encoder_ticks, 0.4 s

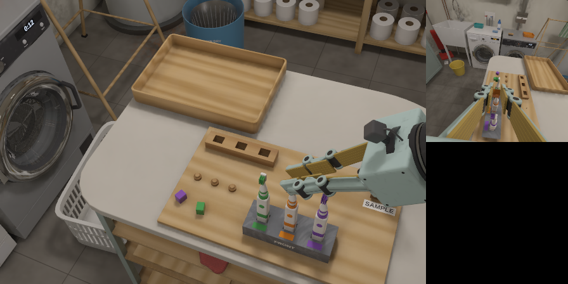R joints -28 23 136 43 -32 161, 732 241 1118, 75 0 -66, 0 -100 0, 21. Torso joints 159. Camera 629 723 1839, 30 -55 -78, -91 -40 -8
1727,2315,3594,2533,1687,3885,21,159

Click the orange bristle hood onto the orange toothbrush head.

1727,2326,3597,2517,1676,3904,11,159
